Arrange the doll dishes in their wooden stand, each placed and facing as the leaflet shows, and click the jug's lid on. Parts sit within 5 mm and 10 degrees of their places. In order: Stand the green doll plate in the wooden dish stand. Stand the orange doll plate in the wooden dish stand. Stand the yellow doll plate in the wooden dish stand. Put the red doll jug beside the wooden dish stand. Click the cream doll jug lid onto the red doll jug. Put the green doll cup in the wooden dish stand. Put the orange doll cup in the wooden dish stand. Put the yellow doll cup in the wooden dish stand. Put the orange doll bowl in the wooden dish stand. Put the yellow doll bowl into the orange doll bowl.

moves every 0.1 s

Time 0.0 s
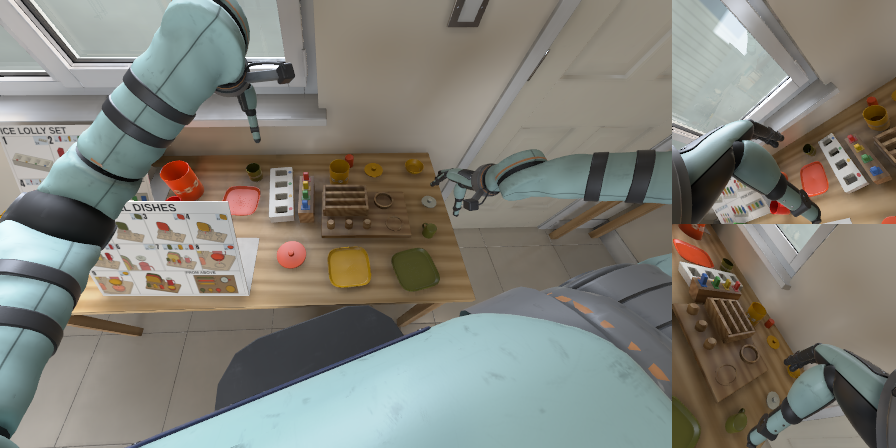C559 R572621341500600500467500595081t513490603i518589604m503590605e626537278 L462574351500600500532500405081t513510603i518411604m503411605e418564287

R500498498 L499498498
R498506497499500499500t500506501i500494501m500494500
R496518494498500498500t500511501i500489501m500488500
R493531492496501498500t500511501i500487501m500488500 L500499499
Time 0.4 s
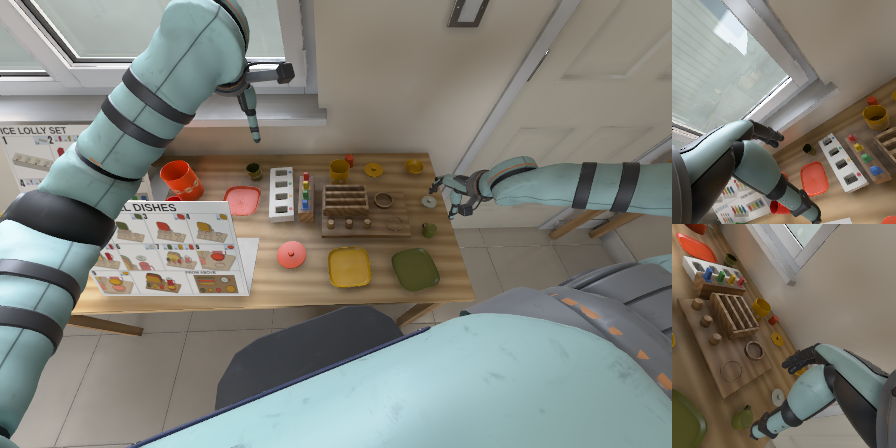C559 R572626340501600498467502595075t513495604i518582606m503584605e627543278 L462574351500600500532500405081t513510603i518411604m503411605e418564287

R490542490493502497500t500512500i500489500m500488500
R487548488489503496500t500511500i500489500m500488500
R485550488484504495500t500512500i500490500m500488500
R484547487481504494500t500512500i500489500m500488500
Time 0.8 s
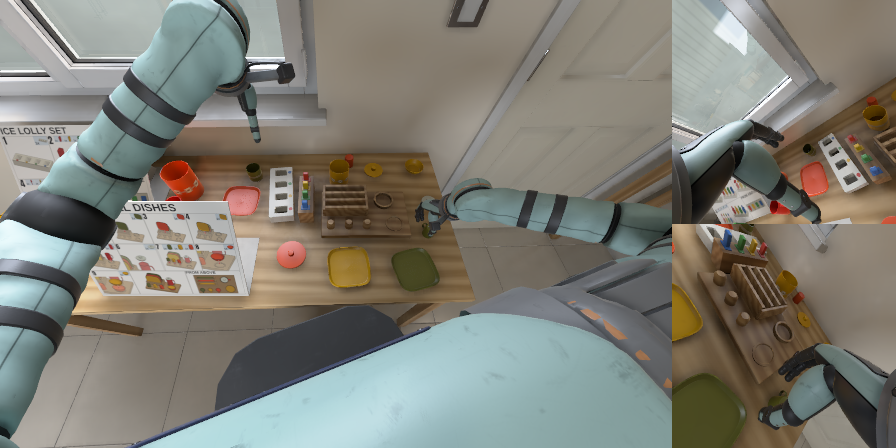C559 R565650335507597477473524593043t513511605i518567606m503567605e623567281 L462574351500600500532500405081t513510603i518411604m503411605e417564287

R485543486481503495500t500511500i500488500m500488500
R488535487485502496500t500510500i500487500m500488500
R492525490490501497500t500510500i500493500m500495500
R497514494495500499500t500504500i500495500m500495500
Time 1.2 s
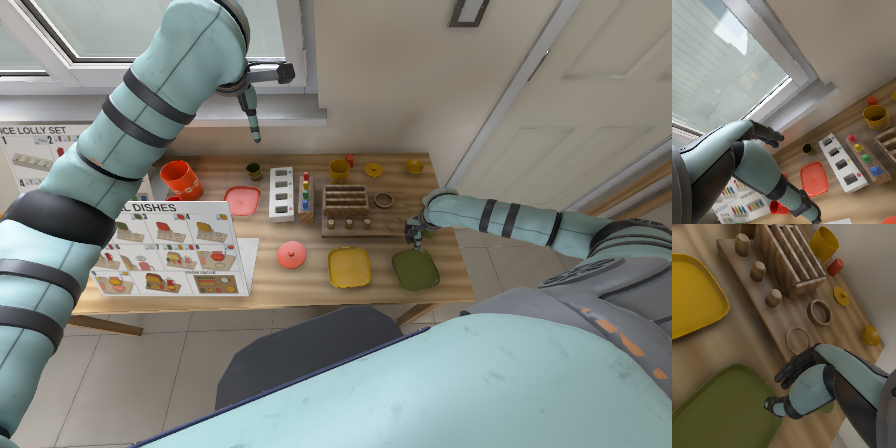C559 R561664329511590457477545587019t513523605i518554606m503555606e615581286 L462574350500600500532500405081t513510603i518411604m503411605e418564286

R499505497498500500500t500504500
Rt500504499i500496499m500497499
Rt501512496i500491497m500495498
Rt500501500i500500499m500499500
